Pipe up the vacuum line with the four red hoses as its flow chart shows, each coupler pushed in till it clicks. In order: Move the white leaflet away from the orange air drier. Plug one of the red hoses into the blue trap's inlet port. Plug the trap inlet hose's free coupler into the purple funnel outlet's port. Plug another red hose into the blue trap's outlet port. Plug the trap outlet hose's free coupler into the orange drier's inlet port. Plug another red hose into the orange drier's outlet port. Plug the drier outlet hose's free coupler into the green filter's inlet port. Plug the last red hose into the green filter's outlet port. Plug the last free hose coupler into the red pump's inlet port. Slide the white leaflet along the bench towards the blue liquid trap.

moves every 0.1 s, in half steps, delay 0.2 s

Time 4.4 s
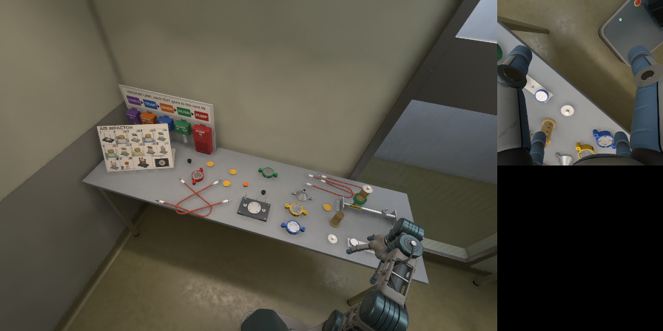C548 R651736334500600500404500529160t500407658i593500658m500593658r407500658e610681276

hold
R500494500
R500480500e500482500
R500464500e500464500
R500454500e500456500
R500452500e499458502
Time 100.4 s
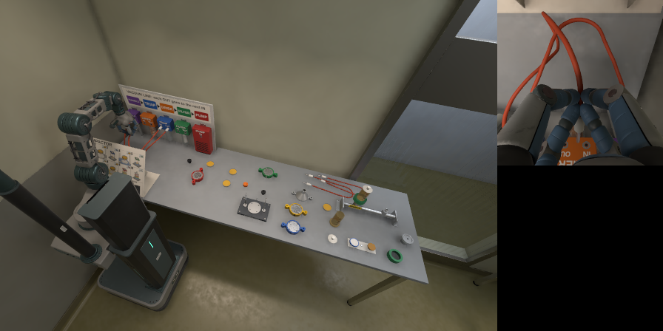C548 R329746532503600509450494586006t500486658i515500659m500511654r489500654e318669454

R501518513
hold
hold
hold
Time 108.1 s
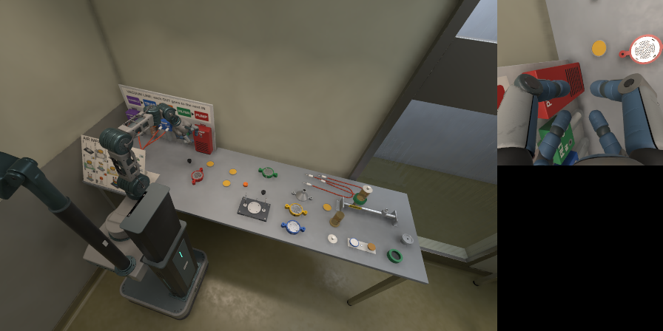C548 R434729509531589533410539481045t500468657i532500657m500532657r468500657e376667426

B439500502
B437500502
B434500502
B432500502
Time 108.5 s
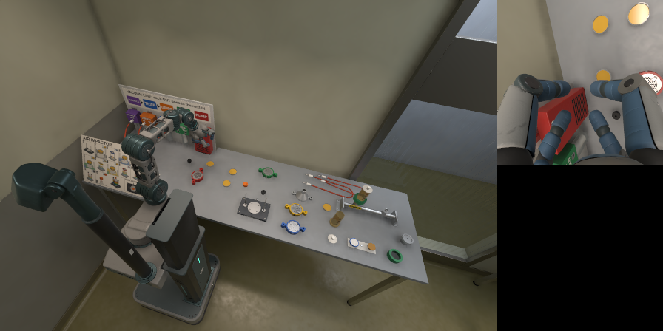C548 R459729502531589534410539480045t500468657i532500657m500532657r468500657e401667418

B431500502
B430500502
B429500502
B428500502
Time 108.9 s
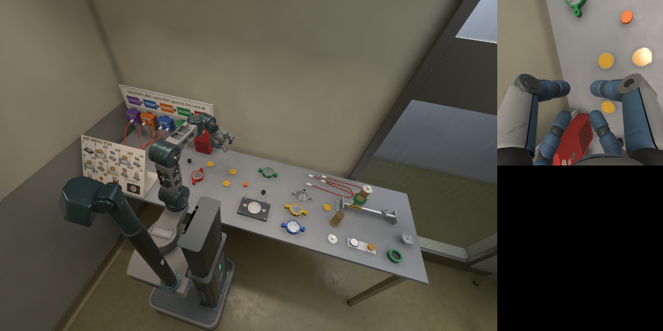C548 R487729494531589534410539480045t500468657i532500657m500532657r468500657e430667410

B427500502
B426500502
B426500502
B427500503
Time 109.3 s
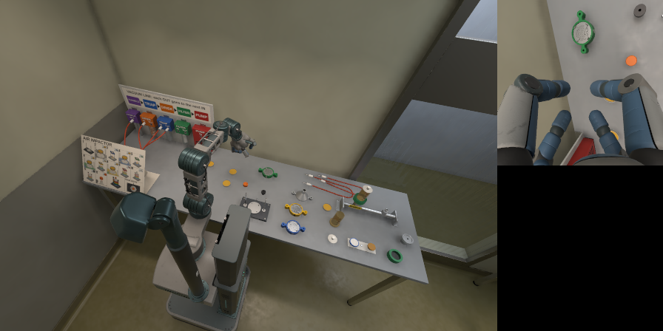C548 R518729485530589534410539479045t500468657i532500657m500532657r468500657e461667401

B427500503
B427500502
B428500502
B429500502
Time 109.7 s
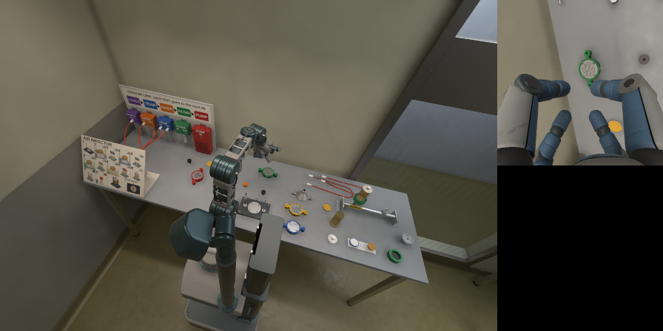C548 R545729478530589534410539479045t500468657i532500657m500532657r468500657e492667392

B430500502
B432499502
B433499502
B435500501
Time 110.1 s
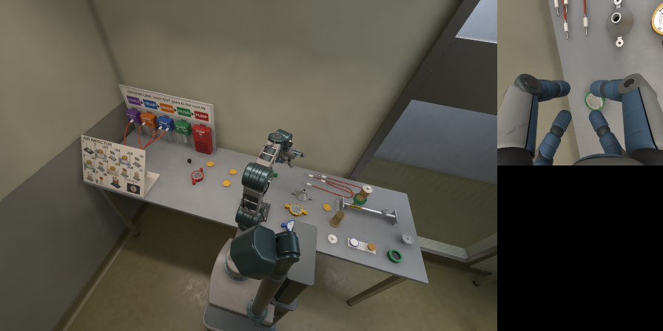C548 R579729469530589534410539478045t500468657i532500657m500532657r468500657e523667384

B437500499
B440500501
B442500502
B445500502
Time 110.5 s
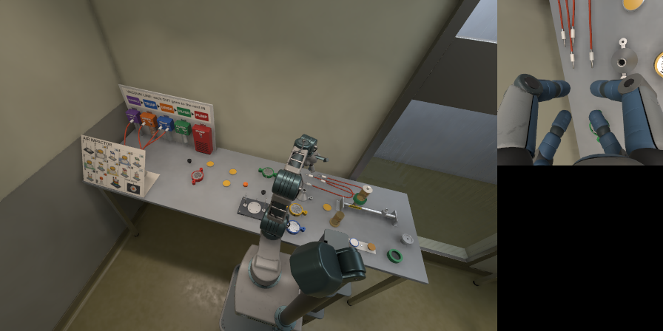C548 R606729462530589534410539478045t500468657i532500657m500532657r468500657e551667376

B447500502
B450500501
B454500501
B457500501
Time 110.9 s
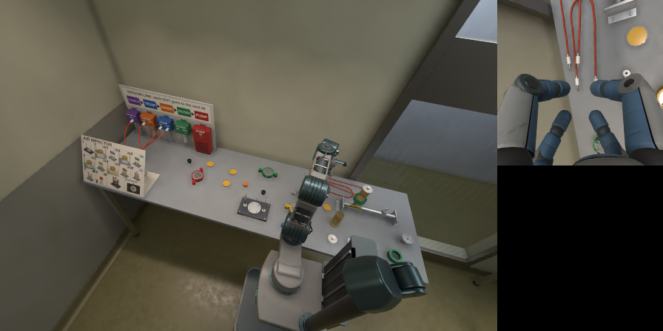C548 R629729456530589535411539477045t500468657i532500657m500532657r468500657e575667370

B460500501
B464500501
B468500501
B472500501
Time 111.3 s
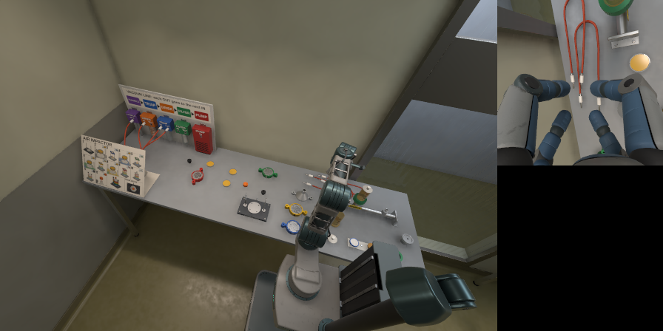C548 R647729452529589535411539477045t500468657i532500657m500532657r468500657e594667365

B475500501
B479500501
B483500501
B487500500
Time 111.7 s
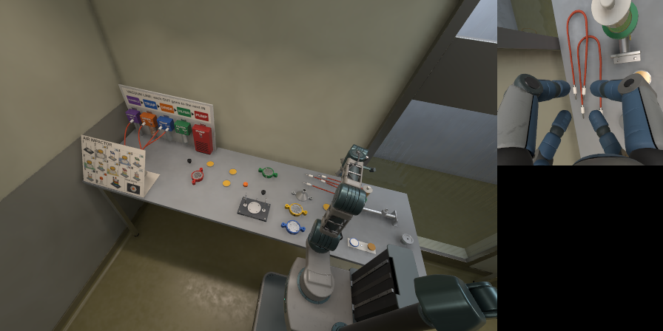C548 R659729449529589535411539477045t500468657i532500657m500532657r468500657e606667362

B492500500
B496500500
hold
hold
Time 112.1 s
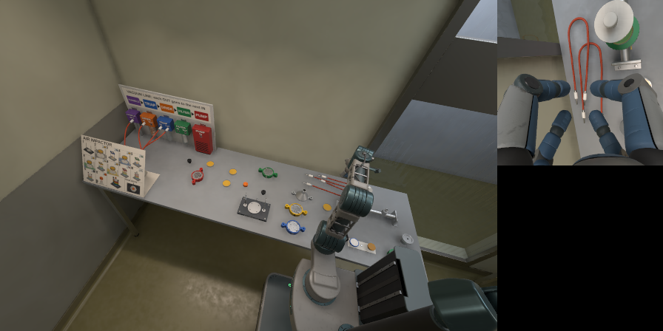C548 R663729448529589535411538477045t500468657i532500657m500532657r468500657e612667361

hold
R513496531489496509500
R527500563479494519500
R537536580473492525500
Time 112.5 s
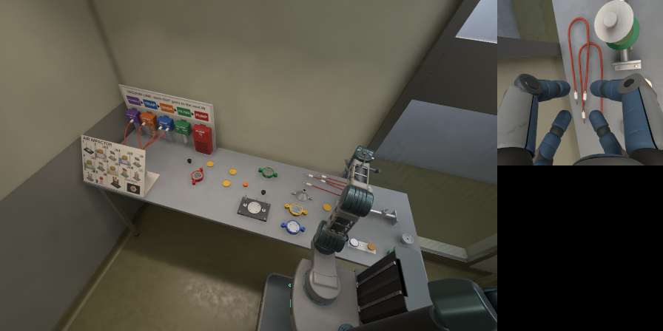C548 R663729448529590534411538476045t500468657i532500657m500532657r468500657e612667361

R536570574473492525500
R530596555478494521500
R524610539482496519500
R517616524487498515500
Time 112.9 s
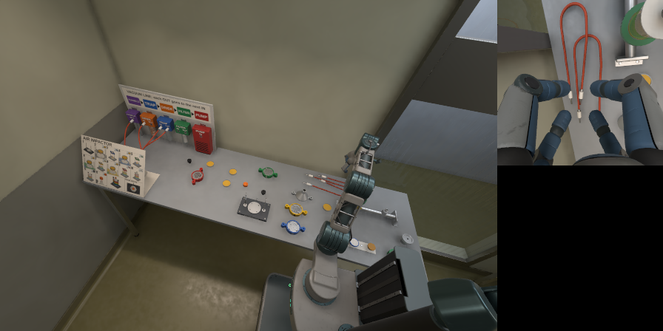C548 R670738463511598516407516466045t500468657i532500657m500532657r468500657e628675386

R514618515489500512500
R511616508493500510500
R511610505494500508500
R508592503495500507500
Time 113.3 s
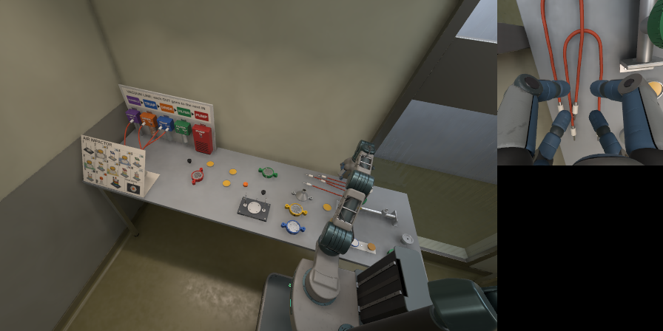C548 R673763468501600505407503464045t500468657i532500657m500532657r468500657e639689399

R504568501497500505500
R503536500
hold
hold
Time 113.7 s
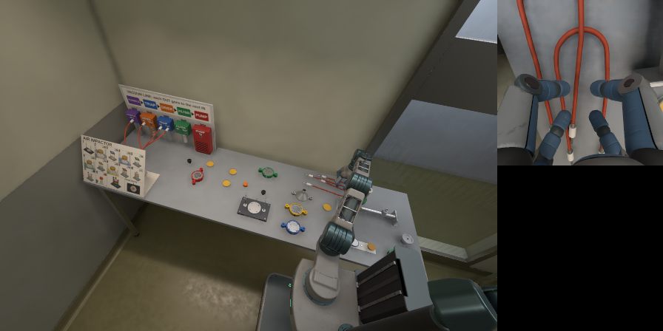C548 R674781468496600501407497464045t500468657i532500657m500532657r468500657e645699405

hold
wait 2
R497500500
hold
hold
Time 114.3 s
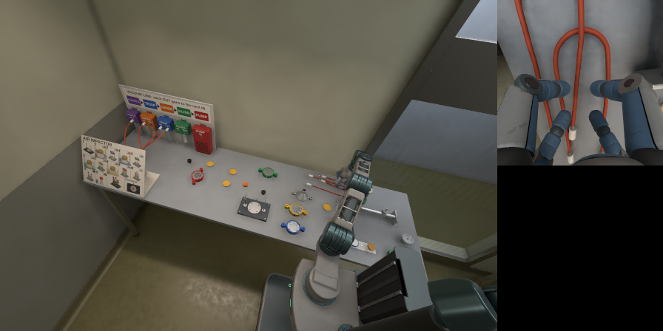C548 R675782468496600502407497464045t500468657i532500657m500532657r468500657e645700405

hold
R498518499
R498538499
R500542500
